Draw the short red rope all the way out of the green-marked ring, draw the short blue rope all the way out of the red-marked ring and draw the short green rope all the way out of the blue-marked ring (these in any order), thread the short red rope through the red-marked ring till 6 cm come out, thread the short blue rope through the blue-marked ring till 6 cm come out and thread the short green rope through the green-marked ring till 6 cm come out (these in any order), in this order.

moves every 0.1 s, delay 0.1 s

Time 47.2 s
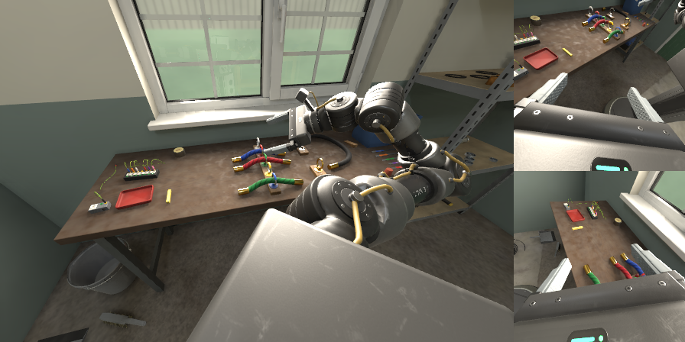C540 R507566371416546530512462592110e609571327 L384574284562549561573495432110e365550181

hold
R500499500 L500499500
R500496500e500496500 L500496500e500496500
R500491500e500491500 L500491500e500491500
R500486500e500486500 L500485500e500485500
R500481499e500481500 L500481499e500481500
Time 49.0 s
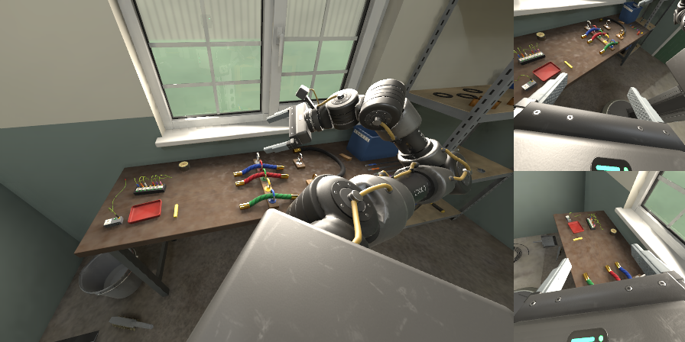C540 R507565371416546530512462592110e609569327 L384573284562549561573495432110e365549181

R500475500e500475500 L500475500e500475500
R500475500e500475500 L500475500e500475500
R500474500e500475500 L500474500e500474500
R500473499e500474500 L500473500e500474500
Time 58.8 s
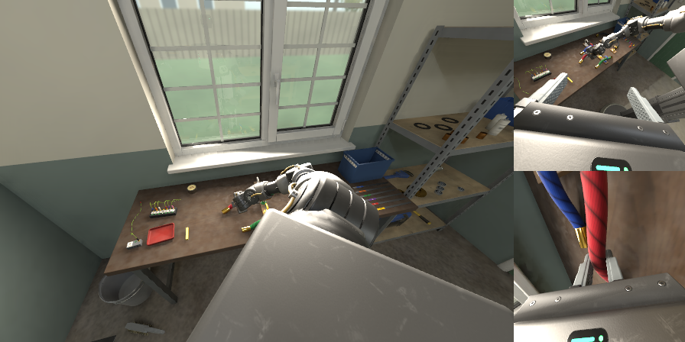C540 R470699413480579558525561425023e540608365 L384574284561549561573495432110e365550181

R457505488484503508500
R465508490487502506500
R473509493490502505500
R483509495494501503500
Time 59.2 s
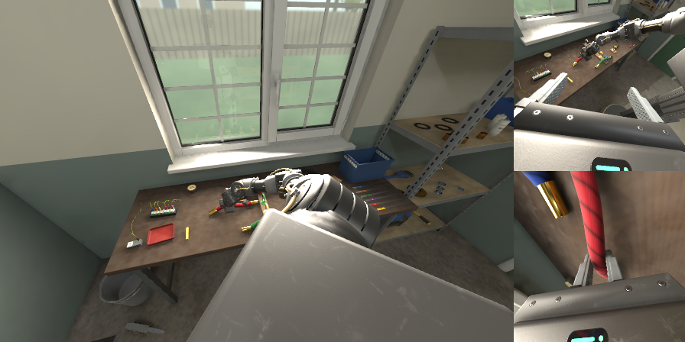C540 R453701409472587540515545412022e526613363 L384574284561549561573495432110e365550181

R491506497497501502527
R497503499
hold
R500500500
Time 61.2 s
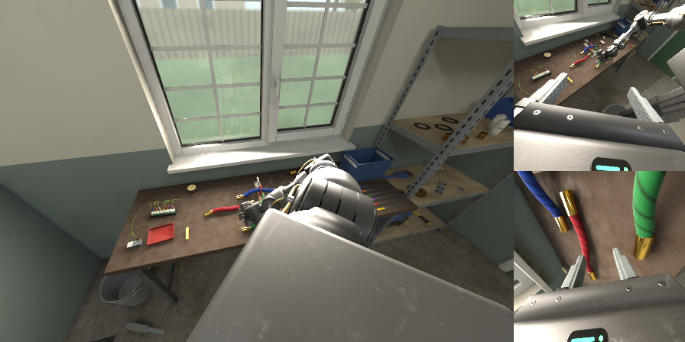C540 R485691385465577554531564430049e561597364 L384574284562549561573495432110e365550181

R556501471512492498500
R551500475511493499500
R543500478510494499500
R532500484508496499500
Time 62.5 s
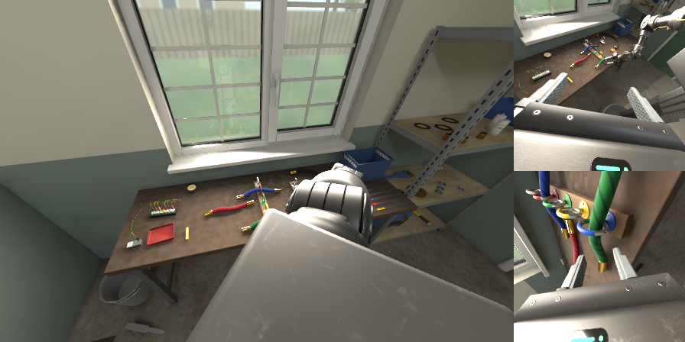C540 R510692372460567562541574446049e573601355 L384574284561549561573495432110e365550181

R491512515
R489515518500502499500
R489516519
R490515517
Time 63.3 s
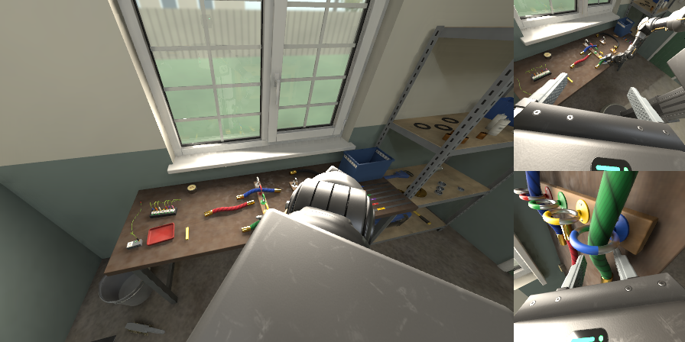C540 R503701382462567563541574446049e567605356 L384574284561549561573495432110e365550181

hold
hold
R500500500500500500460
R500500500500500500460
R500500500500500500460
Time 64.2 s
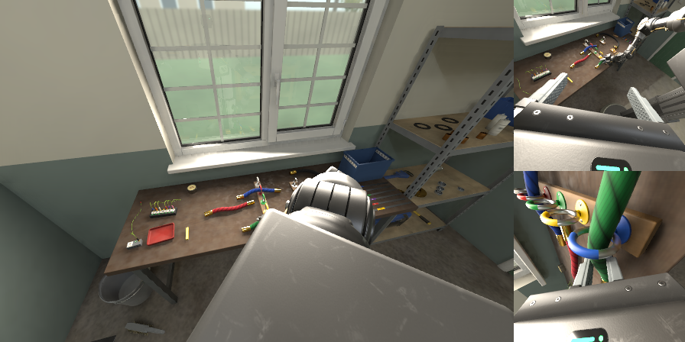C540 R503702383462567563541574446023e567605356 L384574284561549561573495432110e365550181

hold
R497499498
R492498497499500501500
R484495494497501502500
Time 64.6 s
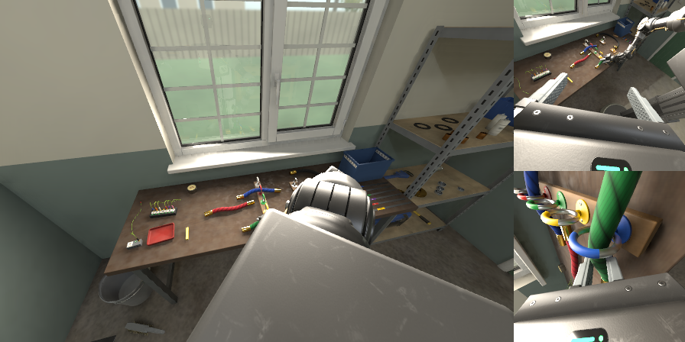C540 R503701383462567563541574446023e567605356 L384574284561549561573495432110e365550181

R476493492495501503500
R467492489493501503500e488499507
R460492487492501504500e485502507
R454491486492502504500
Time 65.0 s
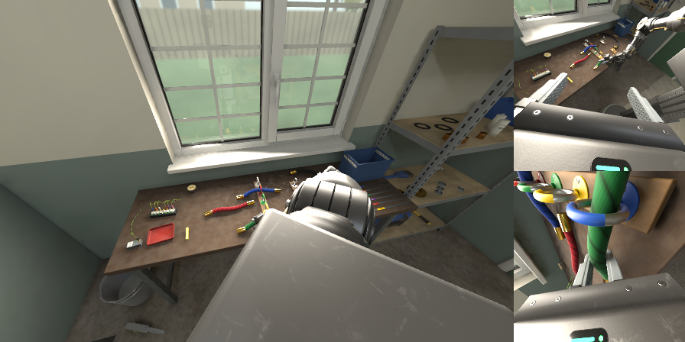C540 R493699380460570559537571441023e563606358 L384574284561549561573495432110e365550181

R453491487492502504500
R454485490492502504500
R460478495492502505500
R466467502491502505500
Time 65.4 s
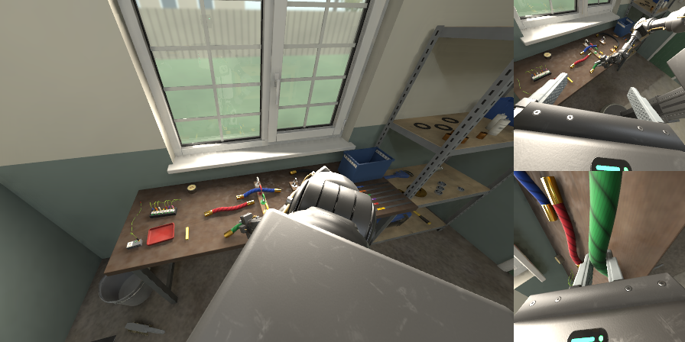C540 R478696376459573554532567434023e559608359 L384574284561549561573495432110e365550181

R473461511491502505500
R478462522491502505500
R481470531491502505500
R481486537490502505500
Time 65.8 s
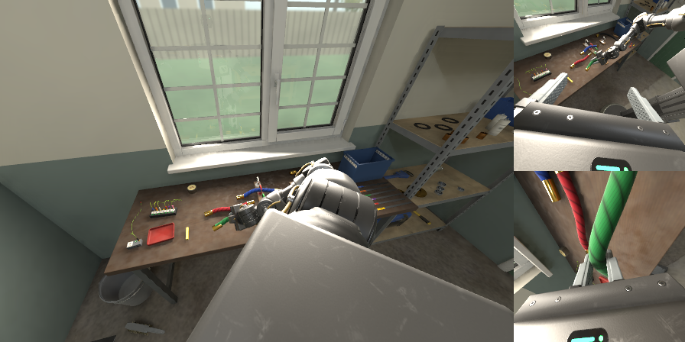C540 R466683380455576547526562426023e556600365 L384574284561549561573495432110e365550181

R481502536490502504500
R480519526491502504500
R480529514491502505500
R479539501491502505500
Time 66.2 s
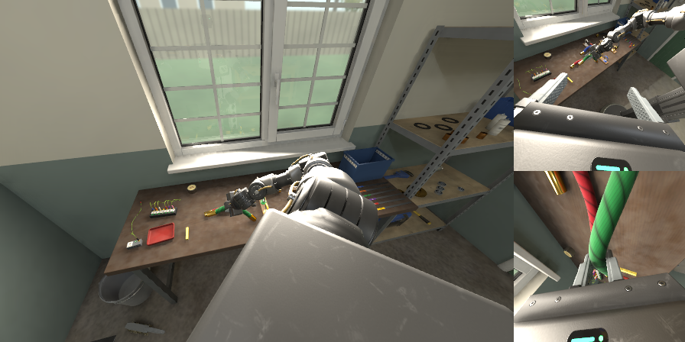C540 R458684393451578538520553417023e550601367 L384574284561549561573495432110e365550181

R480541493492502505500e477530487
R481538489493502504500
R485530491495501504500
R489519494496501502500
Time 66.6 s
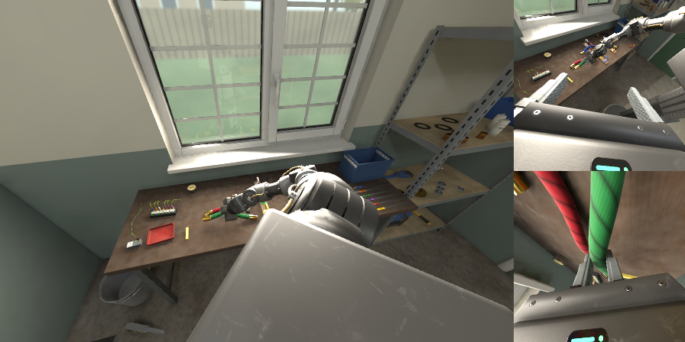C540 R451697392447579532515545412023e543609363 L384574284561549561573495432110e365550181

R493511496498500501527
R496504498499500501500
hold
hold
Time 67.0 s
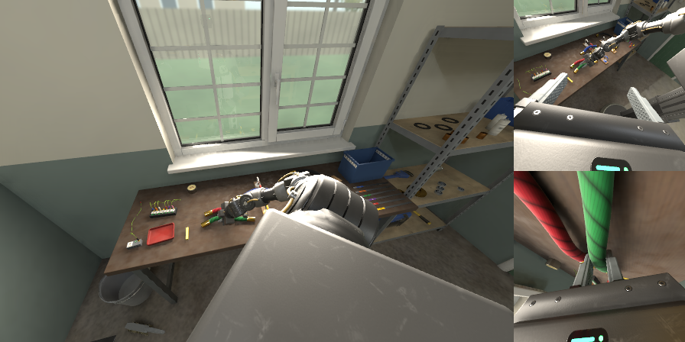C540 R448702390445579529513542410027e539613361 L384574284561549561573495432110e365550181

R501500500
hold
hold
hold
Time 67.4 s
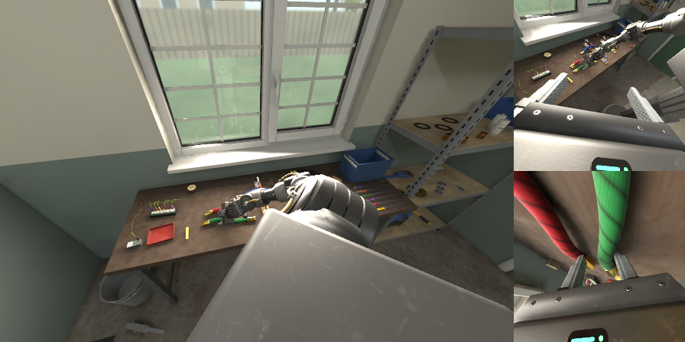C540 R448702390445578529513542410050e539614361 L384574284561549561573495432110e365550181

hold
R502496499
R504492498501500499500
R509485498503500498500
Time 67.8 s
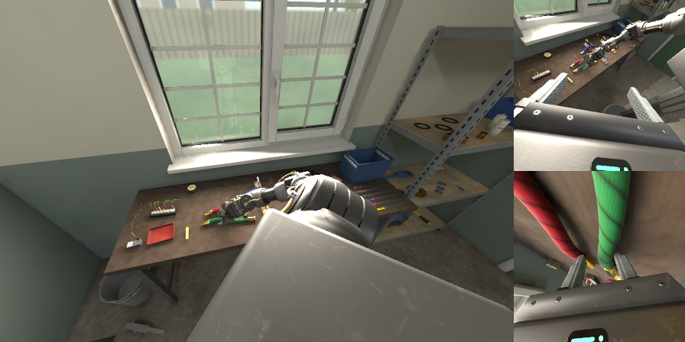C540 R449702390445578529513542410050e540613361 L384574284561549561573495432110e365550181

R514481499504500497500
R522478505506500495500
R527480511509500493500
R533486521512500491500
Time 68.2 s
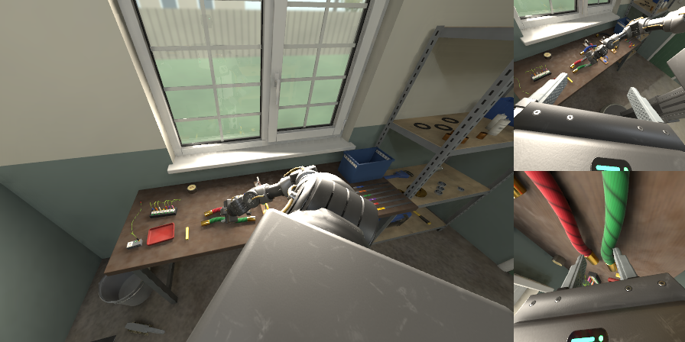C540 R456694392450579535516548414050e547606364 L384574284562549561573495432110e365550181

R536493528514500490500
R539498534515501489500
R540499537515501489500
R542500539516501488500
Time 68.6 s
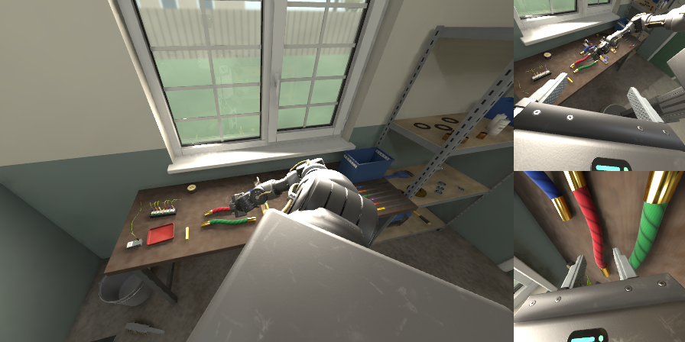C540 R468692401460578548522559422050e551602366 L384574284562549561573495432110e365550181

R541499540516500488500
R541500538516500488500
R540499537516500489500
R536500532514500490500e502497501
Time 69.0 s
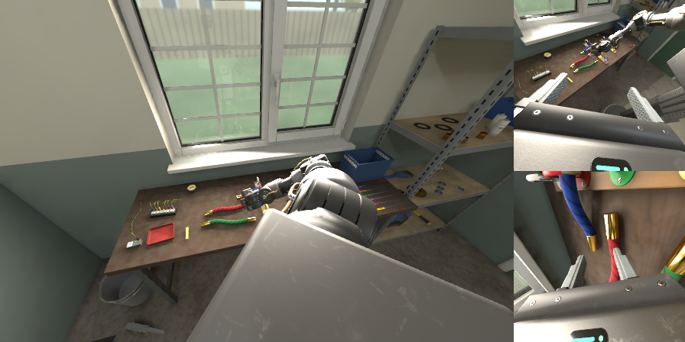C540 R484692416472572563533569435050e554599366 L384574284561549561573495432110e365550181

R529498528512501491500
R520498520509501494500
R514499513506500496500
R507500506503500498500
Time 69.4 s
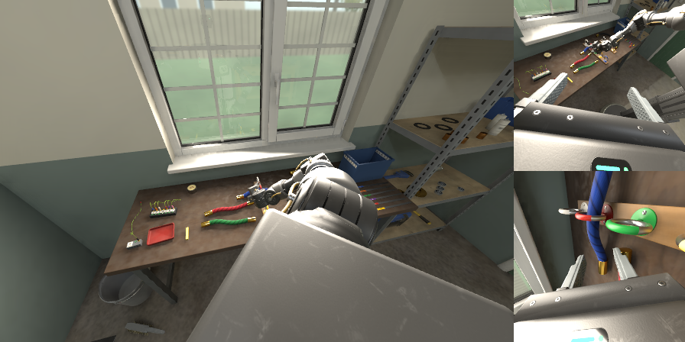C540 R495692425480565573540574445050e555598366 L384574284561549561573495432110e365550181

hold
hold
R499502503
R498504507500500499500
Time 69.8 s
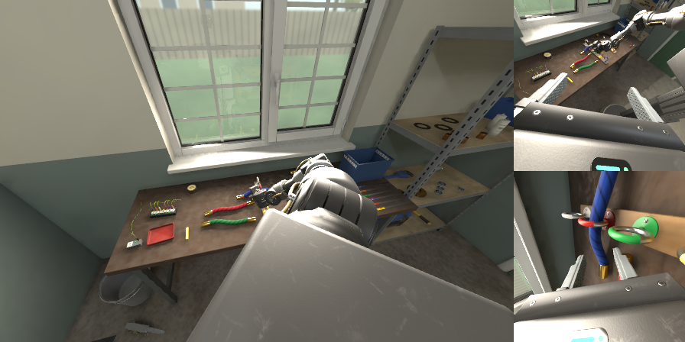C540 R496692426481564574541574447050e555599366 L384574284561549561573495432110e365550181

R497507513
R495510518
R494513522500500499500
R493515523
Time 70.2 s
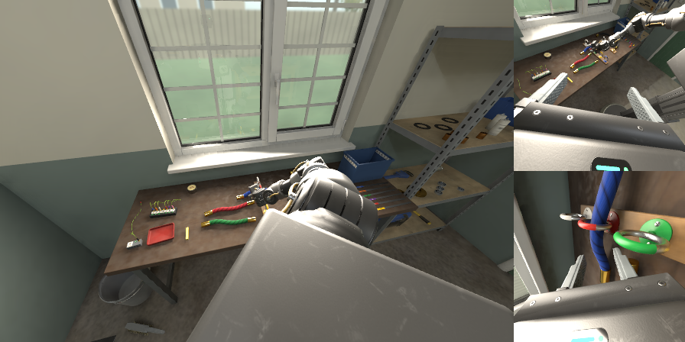C540 R495695433481564574542574447050e550603365 L384574284561549561573495432110e365550181

R494515520
R496513515
R497508510
R498505506
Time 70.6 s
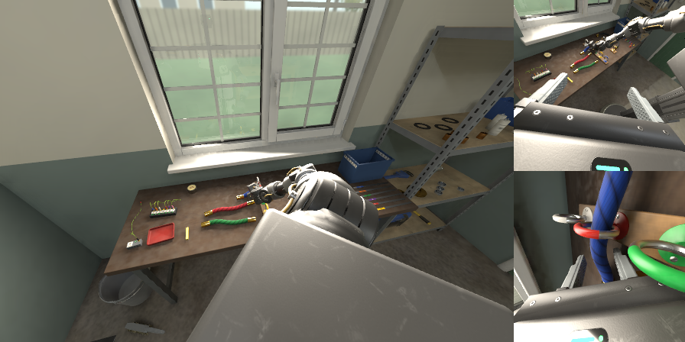C540 R493700439482564574542573447050e544608364 L384574284561549561573495432110e365550181

R499502503
hold
hold
R500500500500499500460
R500500500500499500460
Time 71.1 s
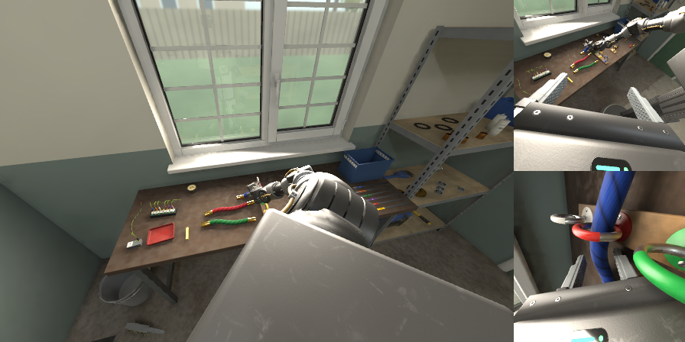C540 R492701440481564574542573447050e542609363 L384574284561549561573495432110e365550181

R501500500501500500460
R501500500501500500463
R500500499500500500500
hold
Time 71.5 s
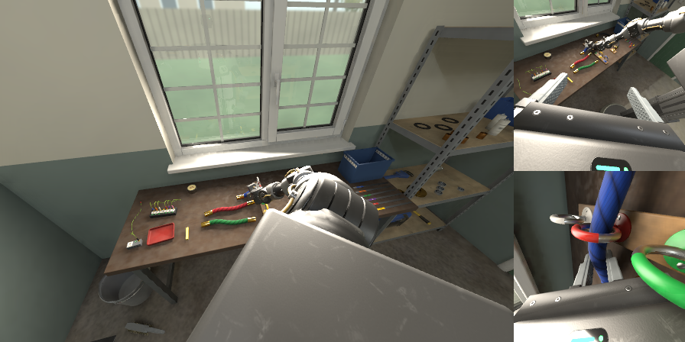C540 R493701440481564575543574448023e542609363 L384574284561549561573495432110e365550181

R500499500
hold
hold
hold
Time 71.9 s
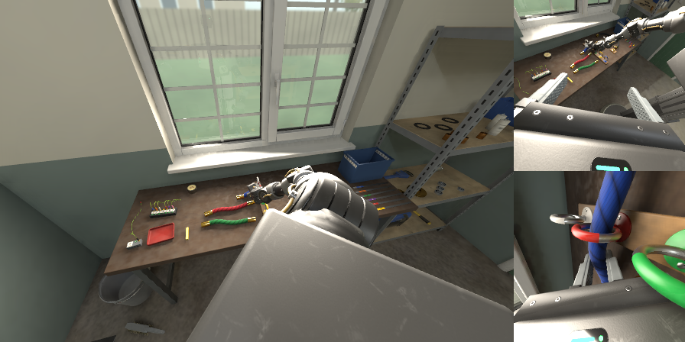C540 R493701440481564574543574447023e543609363 L384574284561549561573495432110e365550181

R499499500
R497498499
R492497497498501501500
R484496494496502502500
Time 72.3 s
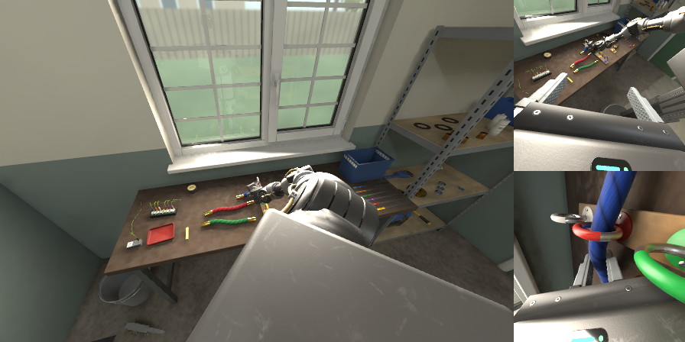C540 R492701440481564574542574447023e542609363 L384574284561549561573495432110e365550181

R475494491494503503500
R465494489491504505500
R457494490488505507500
R452496491485506509500
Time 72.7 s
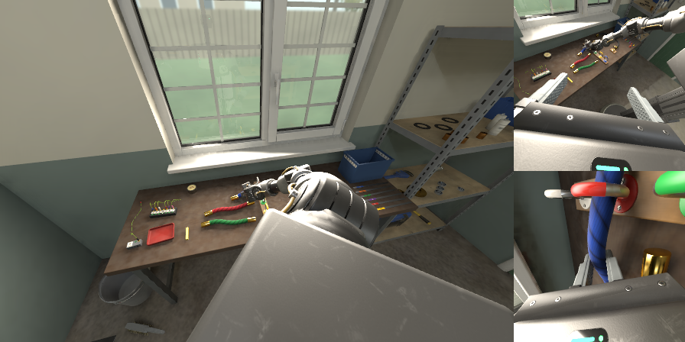C540 R480699437480571568535570437023e538609365 L384574284561549561573495432110e365550181

R449497492484506509500
R447498491483506510500
R448499492483507510500
R452502492483507510500
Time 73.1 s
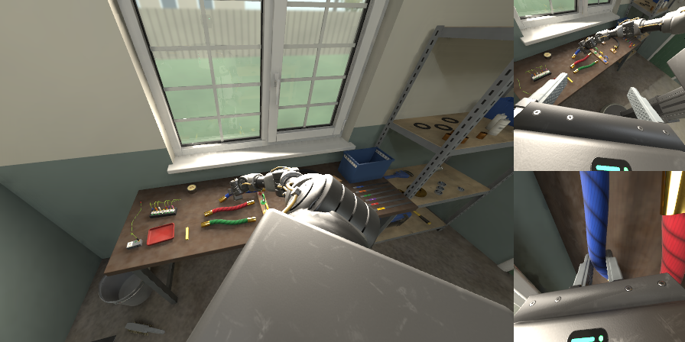C540 R463698434476580555522560423023e528610365 L384574284561550561573495432110e365550181

R456505491484507509500
R464507492487505507500
R473508493490504505500
R483508495494502503500
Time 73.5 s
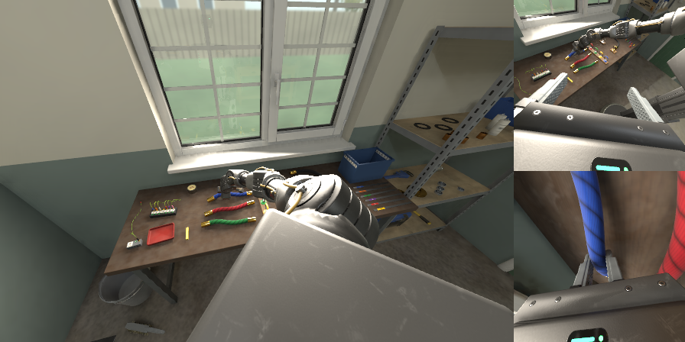C540 R446701432470586540509545411022e503610362 L384574284561549561573495432110e365550181

R490507497497502502527
hold
hold
hold
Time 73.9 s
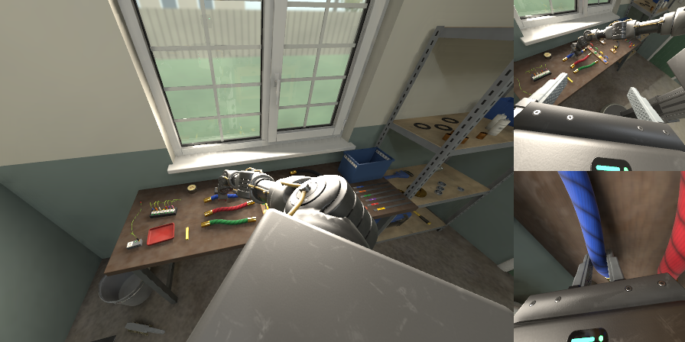C540 R443703431469587539506542410039e495609360 L384574284561549561573495432110e365550181

R501500500
hold
hold
hold
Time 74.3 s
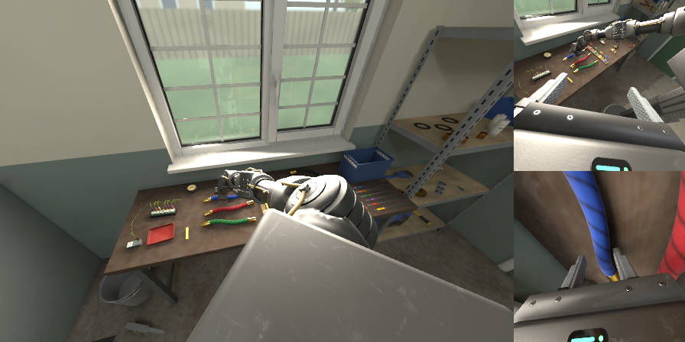C540 R444703431469587539507542410049e495609360 L384574284561549561573495432110e365550181

R504500499499500501500
R508499499497501503500
R516499499495502506500
R522498499494504508497
R529500499493504509500
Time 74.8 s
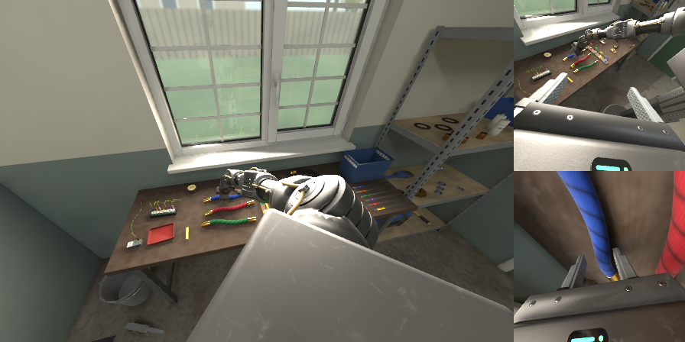C540 R447703430466587536503539408049e505610362 L384574284562549561573495432110e365550181

R530501499492504510500
R528504500492503509500
R523505500494503508500
R516504500496502505500
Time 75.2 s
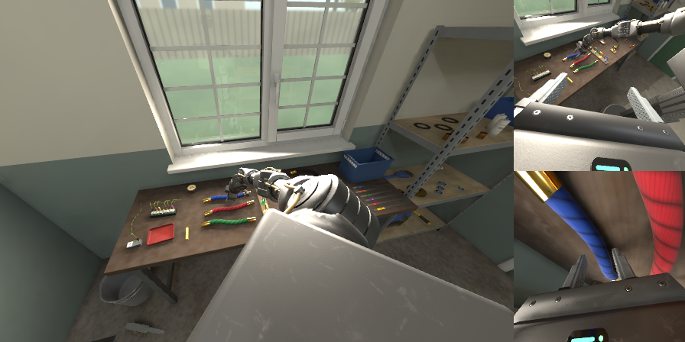C540 R457703430457585530494530405046e514611364 L384574284561549561573495432110e365550181

R511503500497501503500
hold
hold
hold
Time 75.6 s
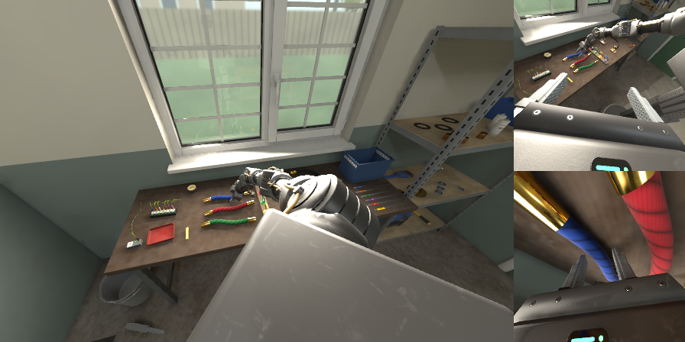C540 R462704430454584528491527404046e515611364 L384574284561549561573495432110e365550181

R500500499500500500460
R500500499500500500460
R501500500500501500460
R500500500500500500471
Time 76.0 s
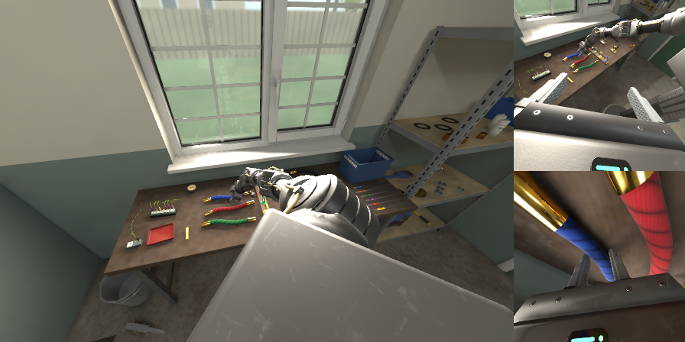C540 R461704430454584528491527404024e516611364 L384574284561549561573495432110e365550181

R500501499500500500500
hold
hold
hold
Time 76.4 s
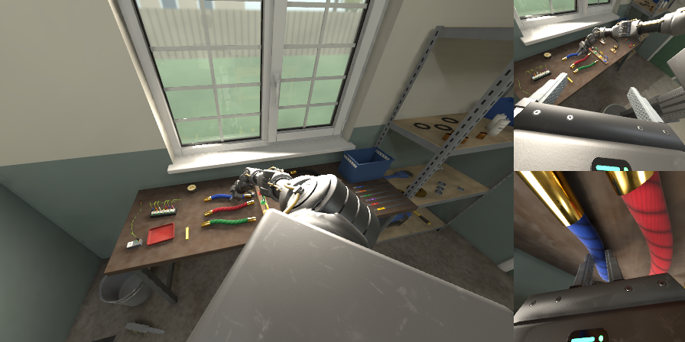C540 R462704430454584528491527404023e516611364 L384574284561549561573495432110e365550181

R500496499500499500500
R499491499501498500500
R499480499502497500500
R498470498504496500500
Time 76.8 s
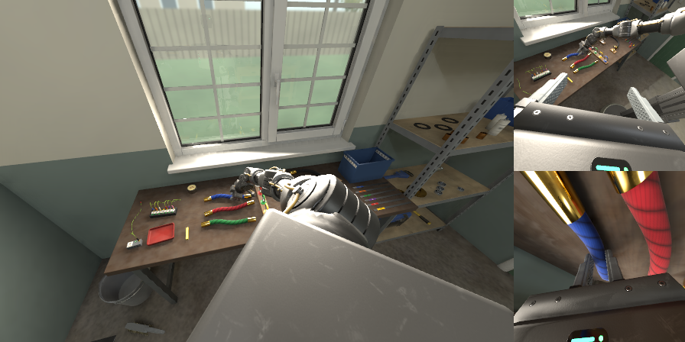C540 R461702430454584528493528404023e521611364 L384574284562549561573495432110e365550181

R498458497505493499500e540485511
R497450495506491499500e538478513
R497443495506490499500
R496441493507490499500
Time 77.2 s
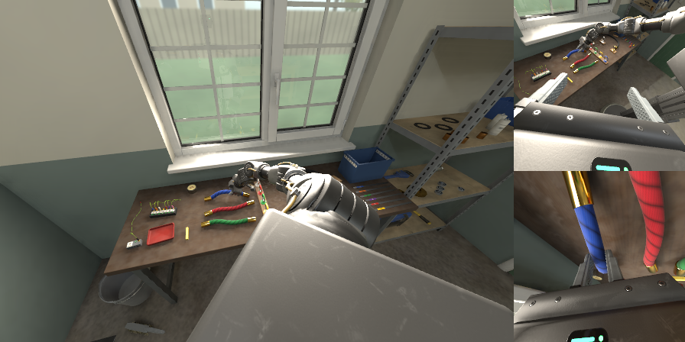C540 R460686429453583529501534406023e536604368 L384574284562549561573495432110e365550181

R497444489507489499500
R498450483508489498500
R500459473508489498500
R502467464509489498500
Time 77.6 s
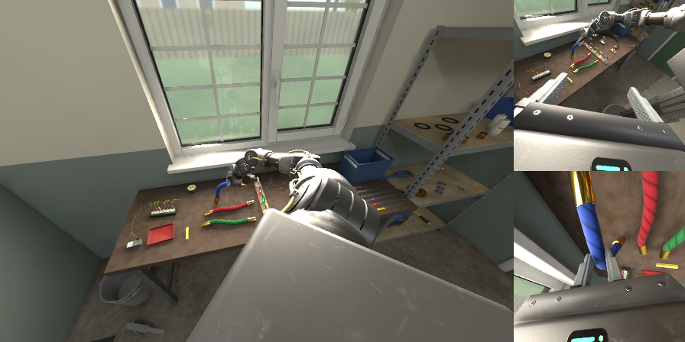C540 R459667424451582531515543411023e547594371 L384574284562549561573495432110e365550181

R505478454509489497500
R508486448510490496500
R510494444510492495500
R512498443510494495500
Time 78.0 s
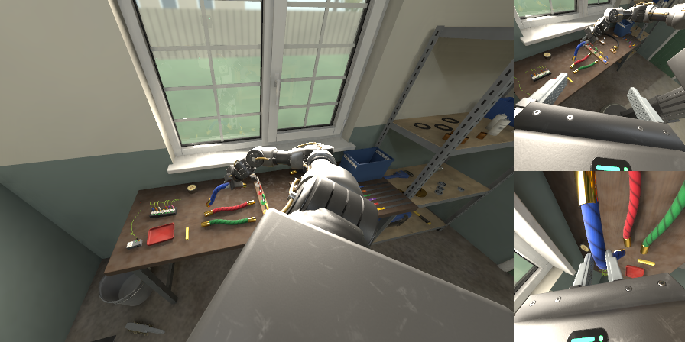C540 R461659407451580535529552420023e557588371 L384574284562549561573495431110e365550181

R513502442509497495500
R515505446508500494500
R517512452507502493500
R519519461507504492500
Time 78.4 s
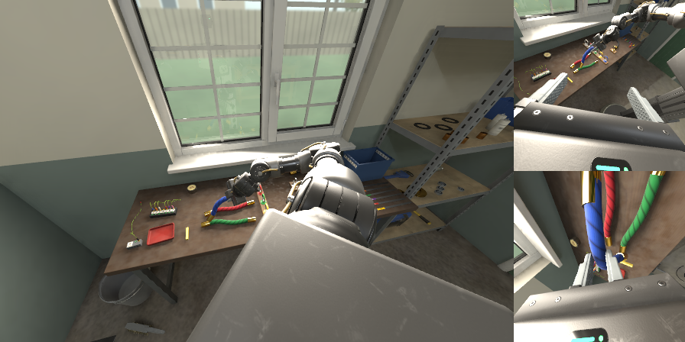C540 R466660386456579542535559427023e559590369 L384574284562549561573495432110e365550181

R521529471506507492500
R521536482505510491500
R523544492503512490500
R522546500502512490500
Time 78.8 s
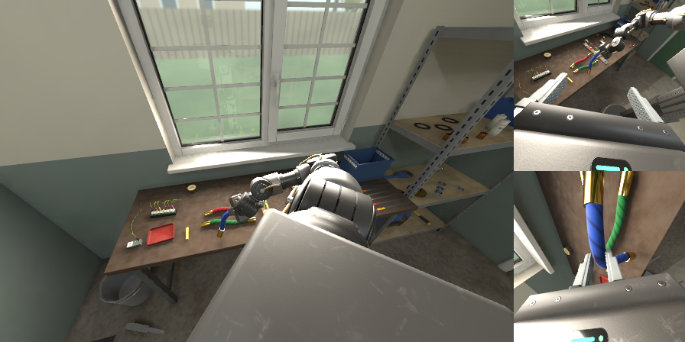C540 R473671376470580551535560428023e558602363 L384574284561549561573495432110e365550181

R520543503502511492500
R516535504501509493500
R511524503501506495500
R507516502501504497500
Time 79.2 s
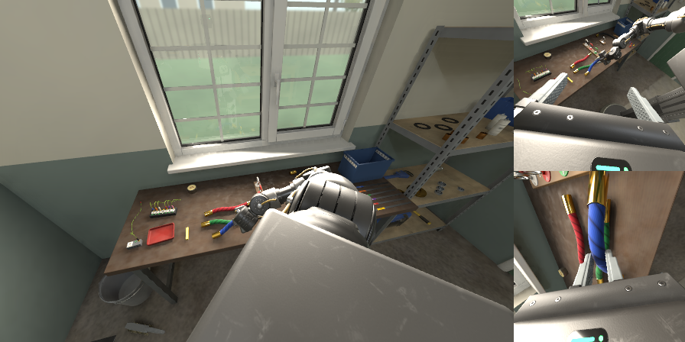C540 R480687376486582556531557424023e555609359 L384574284561549561573495432110e365550181

R504508500501502498500
hold
hold
R500499500
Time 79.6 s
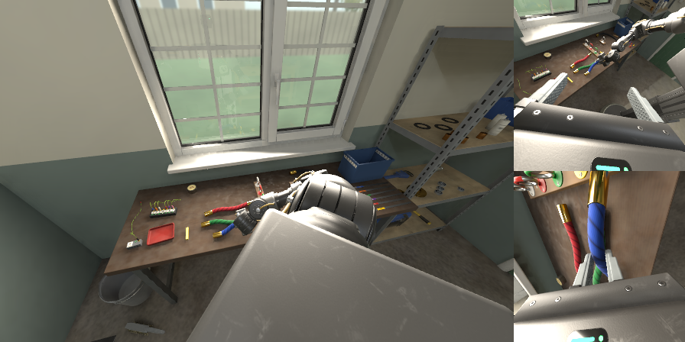C540 R482690377489582557530557424023e555610359 L384574284561549561573495432110e365550181

hold
hold
hold
hold
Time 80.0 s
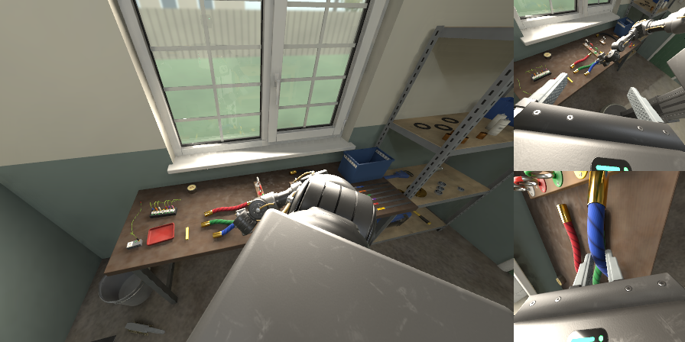C540 R482690377489582557530557424023e555610359 L384574284561549561573495432110e365550181

hold
hold
hold
hold
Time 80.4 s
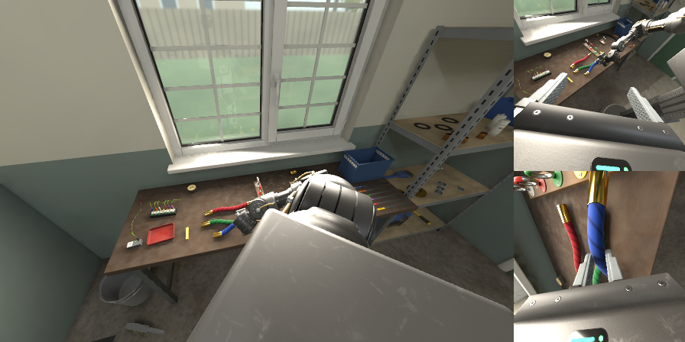C540 R482690377489582557530557424023e555610359 L384574284561549561573495432110e365550181

hold
hold
R502499498500500498500
R505498497501500496500
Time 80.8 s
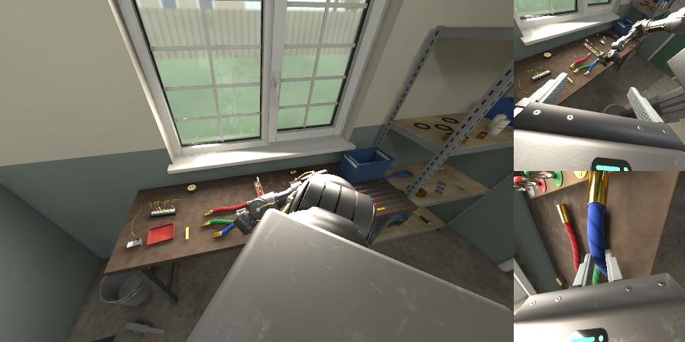C540 R482690377489582557530557424023e555610358 L384574284561549561573495432110e365550181

R510498494502500493500
R515498493502500492500
R519501494502500492500
R521503498502500494500
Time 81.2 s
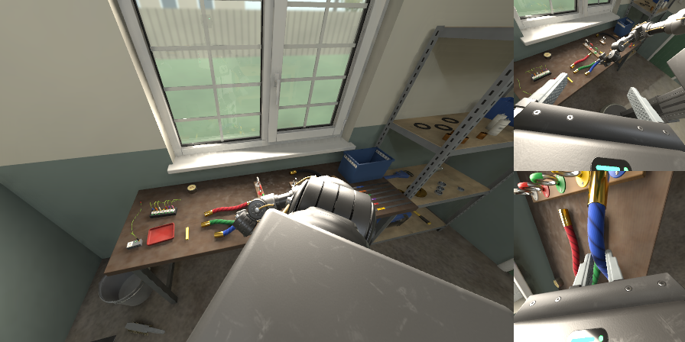C540 R485689375495582557534556424023e556614355 L384574284562549561573495432110e365550181

R522506502501500496500
R522508505
R524510507
R526510508
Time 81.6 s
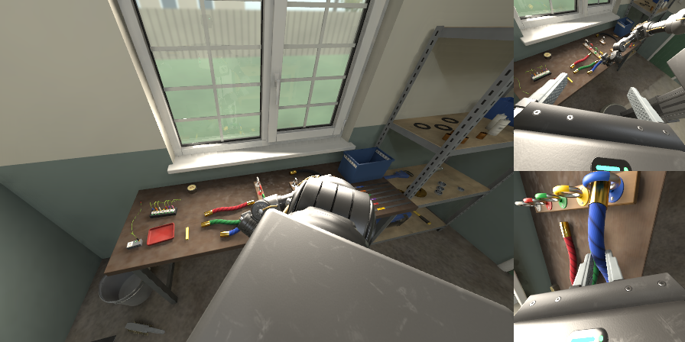C540 R493691375499581558537554425023e558611356 L384574284561549561573495432110e365550181

R528510508
R530509508
R529506508e505477512
R527505508
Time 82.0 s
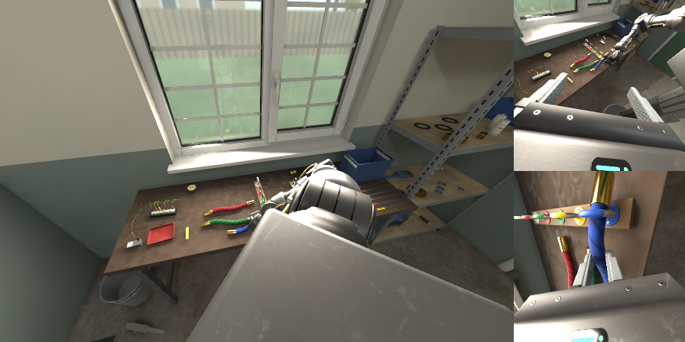C540 R504696378499581558537554425023e561599364 L384574284561549561573495432110e365550181

R521503506
R515502504
R508501501
hold
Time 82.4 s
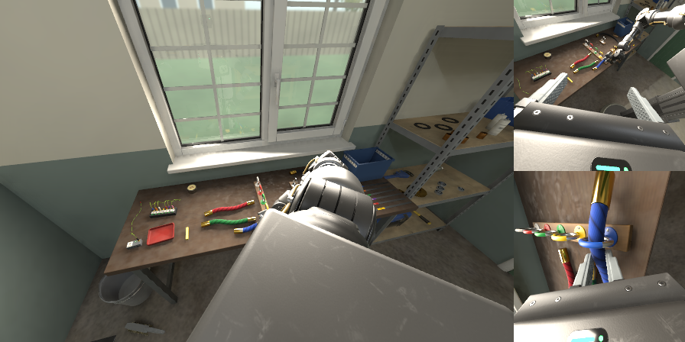C540 R512697380499581558537554425023e562595365 L384574284561549561573495432110e365550181

hold
hold
hold
R500500500500500500521
